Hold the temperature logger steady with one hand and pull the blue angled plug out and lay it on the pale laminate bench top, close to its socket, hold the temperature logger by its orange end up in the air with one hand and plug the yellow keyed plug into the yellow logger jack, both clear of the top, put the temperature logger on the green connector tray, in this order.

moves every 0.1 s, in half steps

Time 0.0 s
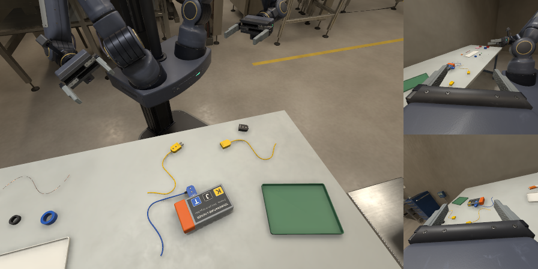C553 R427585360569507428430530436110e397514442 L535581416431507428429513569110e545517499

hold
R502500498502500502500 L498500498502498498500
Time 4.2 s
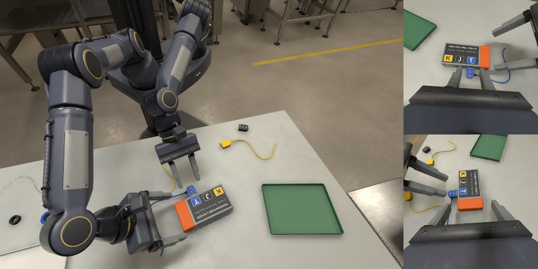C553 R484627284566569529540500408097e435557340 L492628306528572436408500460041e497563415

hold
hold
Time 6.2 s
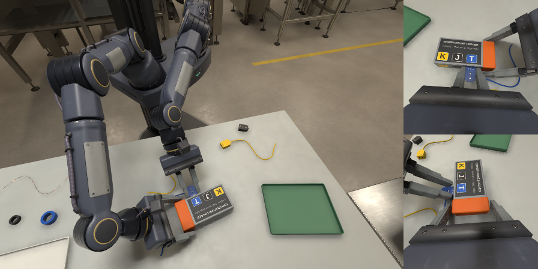C553 R489641288566569529539500408084e437562338 L493638302527572436408500461023e496573413

R499496504500500500460
R499496504500500500490
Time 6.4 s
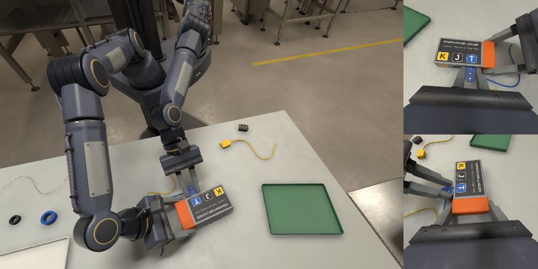C553 R489641288566569529539500408079e437561338 L493638302527572436408500461023e496573413

R499498504500500500490
R501498504500500500490
L499498506500498500500
R502502502500500502500 L498498508502498500500
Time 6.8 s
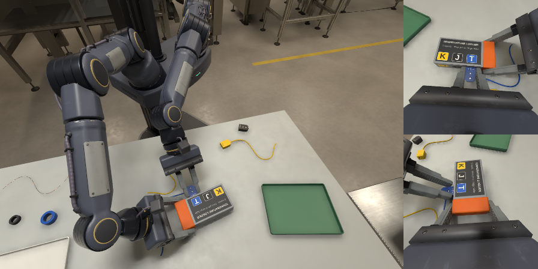C553 R489641288566569529539500408079e437561338 L493638302528572436408500460023e496573413

R500504502 L497498512
R500506498 L495498515503498503500
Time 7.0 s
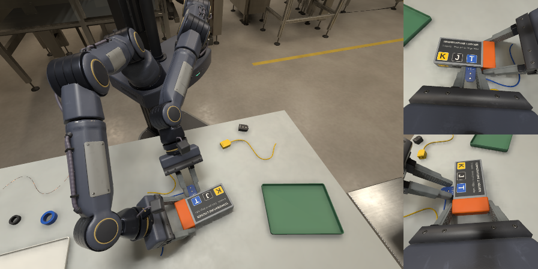C553 R489641288566569529540500408079e437562338 L493638303528572436408500460023e496573413

R501506496499504504500 L493498521
R501506494 L493498523504496501500
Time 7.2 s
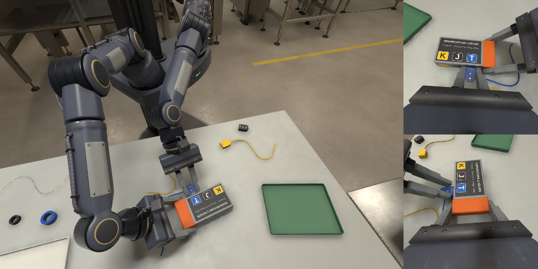C553 R489641288566569530541500409079e437562338 L493638304528572437409500459023e496572413

L492498525506494501500
R499506496500506502500 L493498521504494501500
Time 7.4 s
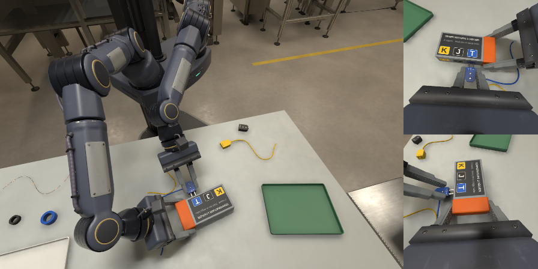C553 R489641287566570528539500408079e437562338 L492638306529574439409500458023e496570414

L494496519500496500500
L495498521498494500500
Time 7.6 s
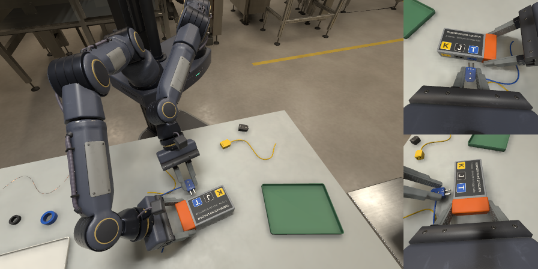C553 R489641287566570528538500408079e437562338 L491638308530574440410500456023e496568414

L500500520498490500500
L504500517498484500500
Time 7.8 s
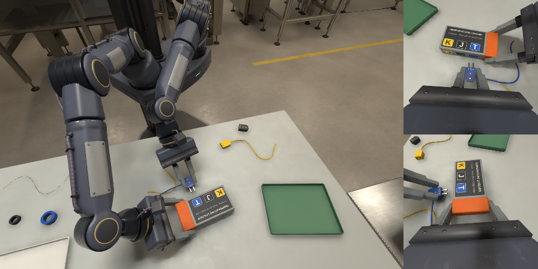C553 R489641287566570528538500408079e437562338 L491638310532573440412500453023e495566415

L513500515497478497500
R500506502500500502500 L518502512497472497500
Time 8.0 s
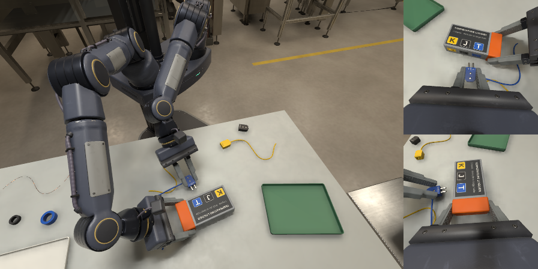C553 R489641287566570527538500408079e437562338 L492638311537573442416500446023e493566415

L518506510498476498500
L512508509500482500500
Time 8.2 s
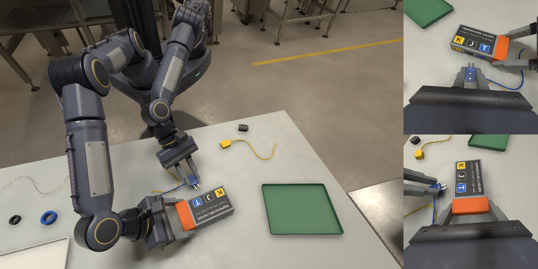C553 R489641287566570528538500408079e437562338 L494639312543572445421500439023e491568414

L507506506
L502504502500496500500
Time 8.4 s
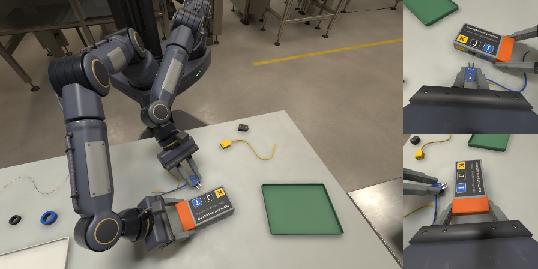C553 R489641287566570528538500408079e437562338 L495640312545572447423500436023e491570414

hold
L500500502
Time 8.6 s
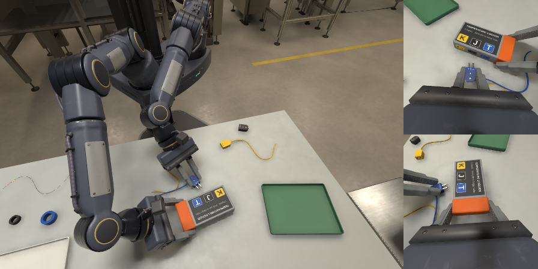C553 R489641287566570528538500408079e437562338 L495640312545572447424500435023e490571414

L502498502
hold
L502498502498500500512
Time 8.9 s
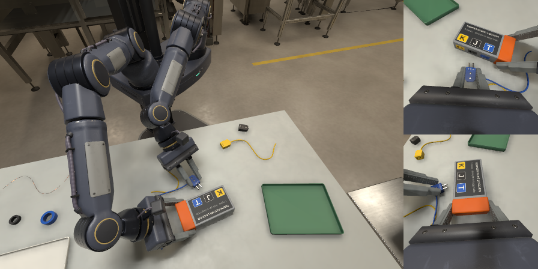C553 R489641287566570528538500408079e437562338 L495640312545572447424500435023e490571414

hold
hold
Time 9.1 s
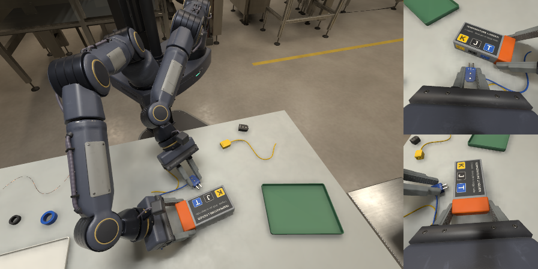C553 R489641287566570528538500408079e437562338 L495640312545572447424500435023e490570414

hold
hold
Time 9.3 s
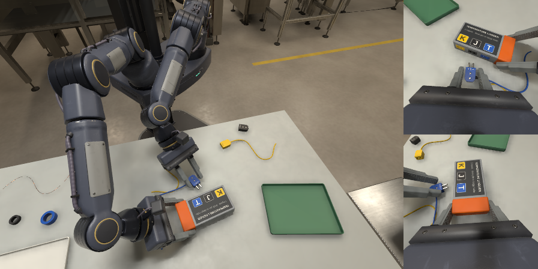C553 R489641287566570528538500408079e437562338 L495640312545572447424500435035e490570414

hold
L499496504
L499490504
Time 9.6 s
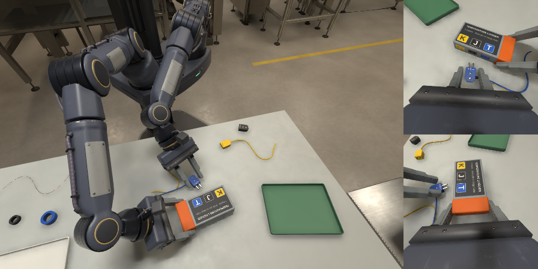C553 R489641287566570528538500408079e437562338 L495640312545572447424500435035e490570414

L497480505
R497504503 L496466509502498502500
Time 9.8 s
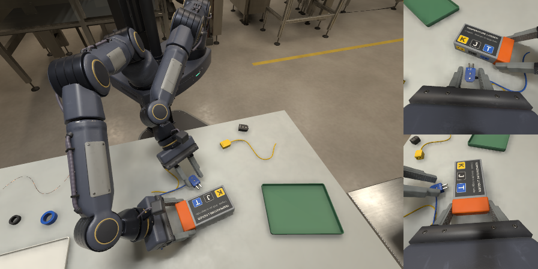C553 R489641287566570528538500408079e437562338 L495638312545572447424500435035e490569414

R497502503 L493458515502492502504e492476508
R497502503500500500500 L491460521501484506500e485480505
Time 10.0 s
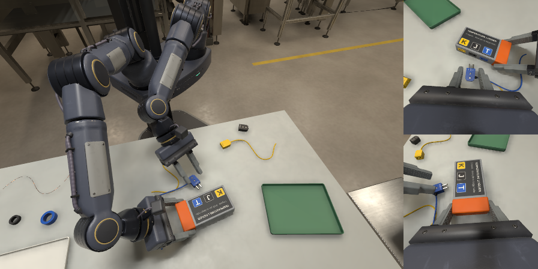C553 R489641287566570528538500408079e437562338 L495634314546572448425499433035e490566415

R499500504 L487470530502474511508
L488480536503462515500
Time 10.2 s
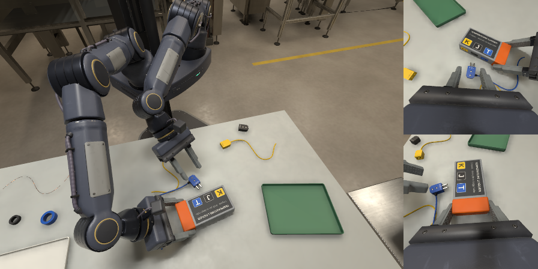C553 R489641287566570528538500408079e437562338 L493631316547574453432497427043e489564416

L484496544502456517500
L482504545504454517500
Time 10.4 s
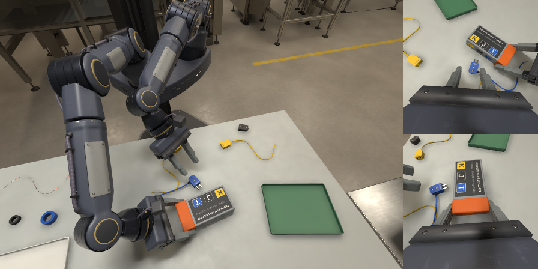C553 R489641287566570528538500408079e437562338 L492630320549578461444494417043e487565415

L482502545504452519500
L484504544504452519500
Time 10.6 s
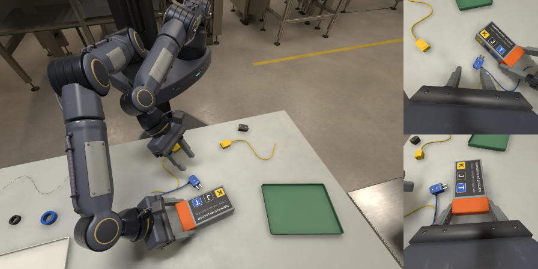C553 R489641287566570528538500408079e437562338 L490631325550582471460492409043e485568415

R498498502 L484504546502452519500
L482504545504454517500
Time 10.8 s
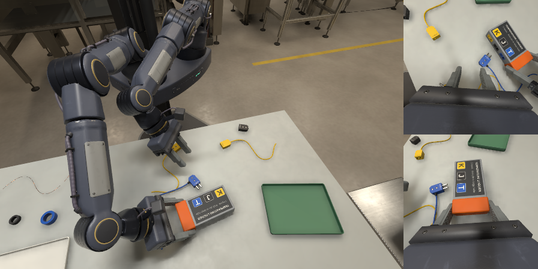C553 R489641287566570528538500408079e437562338 L488631329548585480477491403043e484570415

L482502545504454517500
L479504547504454519500
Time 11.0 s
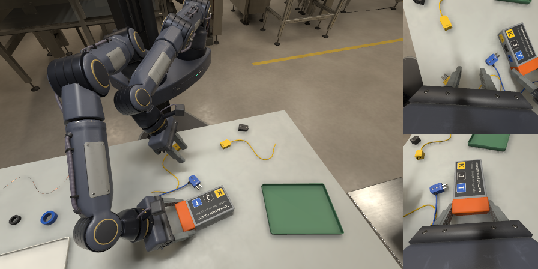C553 R489641287566570528538500408079e437562338 L486632333545589490494491401043e482574414

L481502547504452519500
L482502545504452519500
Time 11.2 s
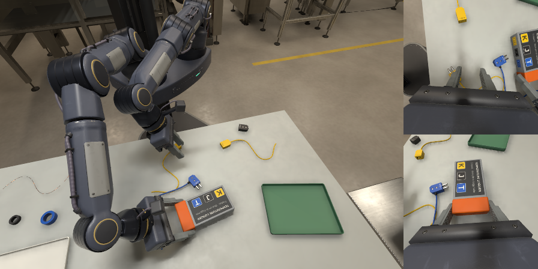C553 R489641287566570528538500408079e437562338 L484632337539592498512493401043e482575414

L480504545502454517500
L481502541503458515500
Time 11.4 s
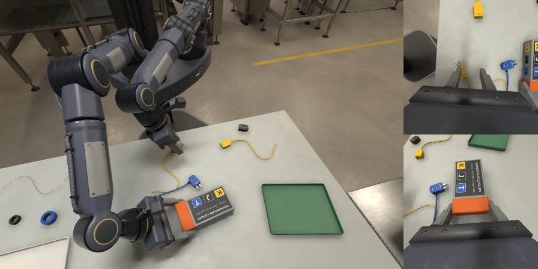C553 R489641287566570528538500408079e437562338 L481633341533594505530495405043e484574414

L484500535503464515500
L488500526502474511500
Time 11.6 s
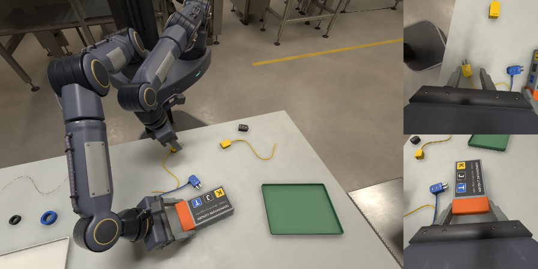C553 R489641287566570528538500408079e437562338 L479633345527596510543498410043e486572414

L494498517501484506500
L495500511
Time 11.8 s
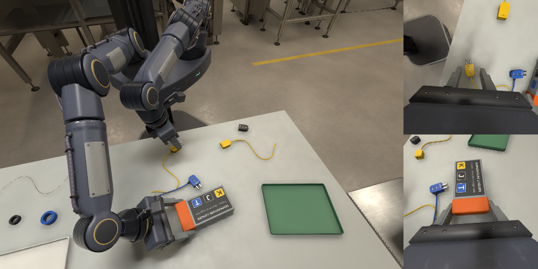C553 R489641287566570528538500408079e437562338 L479633346524596512548499412043e488570414

hold
hold
hold
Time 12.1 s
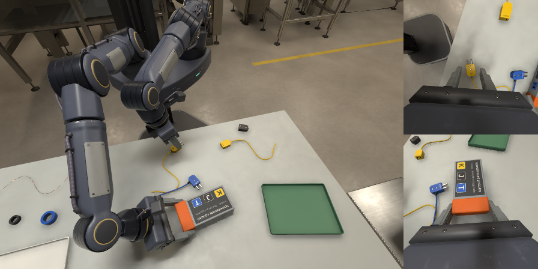C553 R489641287566570528538500408079e437562338 L479633347523596513549500413043e488570414

L499504504
L499508504
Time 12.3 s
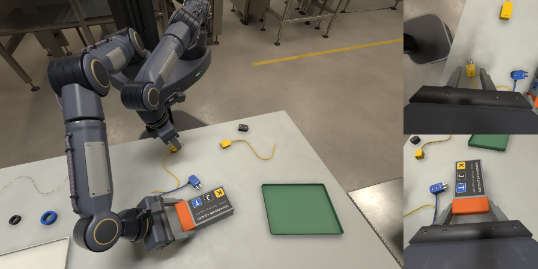C553 R489641287566570528538500408079e437562338 L478634347523596513549500413043e488570414

L501516504500500502500
L501522504
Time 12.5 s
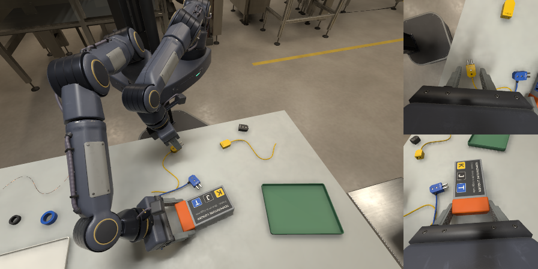C553 R489641287566570528538500408079e437562338 L479636347523597513549500413043e488570414

L500526502
L499528504
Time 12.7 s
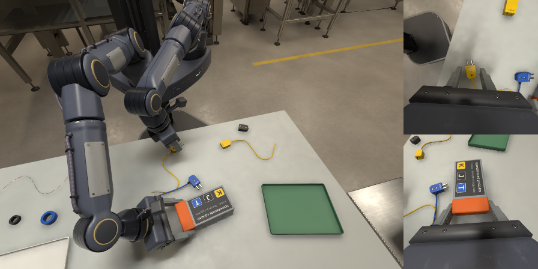C553 R489641287566570528538500408079e437562338 L478639346523597513549500413043e489572414

L499524504500500500500
L501516504
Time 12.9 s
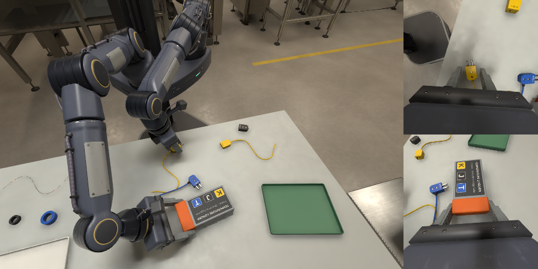C553 R489641287566570528538500408079e437562338 L478641347522597513549500413043e489573413

L499510504
L501504504500500500460
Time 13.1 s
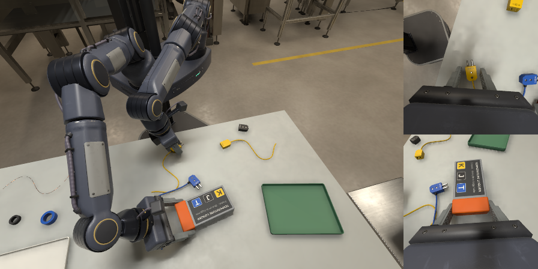C553 R489641287566570528538500408079e437562338 L478642347522597513549500413043e489574413

L499502504500500500460
L499500504500500500460
